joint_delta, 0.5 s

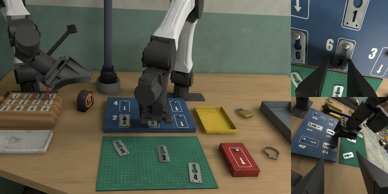R joints 27 -25 142 18 49 106, 252 -42 175, 19 83 -53, 81 18 56, 75. L joints 28 11 113 58 88 28, 274 158 32, -6 0 -100, -1 100 0, 43. Camera 929 65 478, -87 9 -48, 7 100 5

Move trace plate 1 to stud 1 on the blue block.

L491503488490510498501
